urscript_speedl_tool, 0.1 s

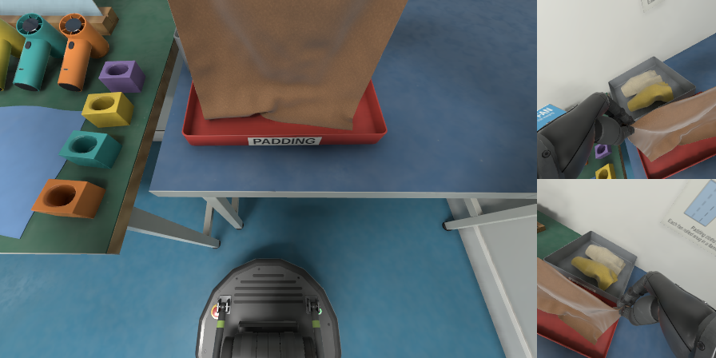R 154 40 292, -21 98 -1, -1 0 100, 0, tips 14 39 125, 24 47 125, 7 48 125, -10 43 56, -22 42 51. L -98 40 289, 21 98 0, 1 0 -100, 0, tips 16 -42 124, 24 -49 125, 6 -45 124, -10 -43 56, -22 -42 51. Base. Head 0 45. Camera 1086, 0 92 39, 100 0 0

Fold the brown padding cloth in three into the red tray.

speedl(in_tool([0.000, 0.000, 0.000, 0.00, 0.00, 0.00]), a=5) # right
rq_move(255) # right
set_thumb([0.000, 0.000, 0.000]) # right
set_index([0.000, 0.000, 0.000]) # right
set_middle([0.000, 0.000, 0.000]) # right
set_ring([0.000, 0.000, 0.000]) # right
set_little([0.000, 0.000, 0.000]) # right
speedl(in_tool([0.000, 0.000, 0.000, 0.00, 0.00, 0.00]), a=5) # left
rq_move(254) # left
set_thumb([0.000, 0.000, 0.000]) # left
set_index([0.000, 0.000, 0.000]) # left
set_middle([0.000, 0.000, 0.000]) # left
set_ring([0.000, 0.000, 0.000]) # left
set_little([0.000, 0.000, 0.000]) # left
set_base([0.000, 0.000, 0.00])
set_head([0.00, 0.00])
